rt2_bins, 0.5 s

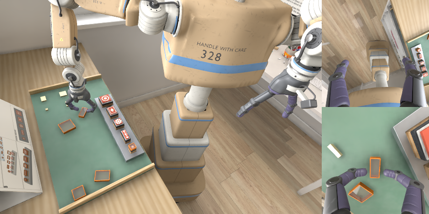R 51 -562 26, 1 0 -100, 18 98 0, 35, tips 0 -26 130, 0 25 131. L 345 37 386, 0 0 -100, 0 -100 0, 126, tips 0 75 146, 0 -74 147. Base. Camera 670 -359 767, -66 17 -74, 10 98 15

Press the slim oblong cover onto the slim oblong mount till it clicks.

0 128 127 116 128 128 128 185 128 128 128 128 128 128 128 128 128 128 128 128 0 128 128 128 128 128 128 128 128 128
